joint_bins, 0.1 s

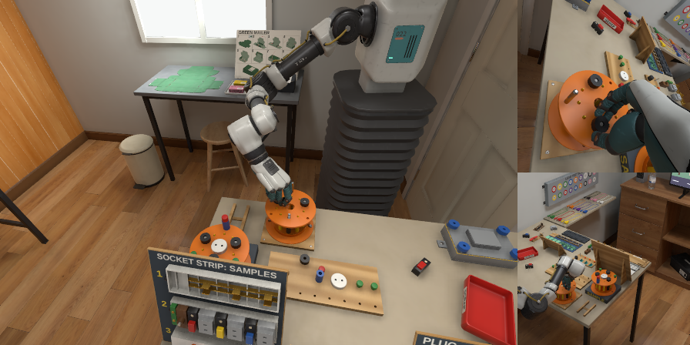R joints 6 55 101 82 -74 -44, 427 -393 111, 0 0 -100, 61 80 0, 20, tips 14 29 125, 24 64 126, 7 65 126, -10 40 66, -21 39 60. Torso joints 387. Base. Camera 978 -398 685, -76 -6 -65, -5 100 -4

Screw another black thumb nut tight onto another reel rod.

127 128 129 126 129 132 10 129 139 123 127 123 126 128 123 126 128 128 127 128 128 127 128 128 128 128
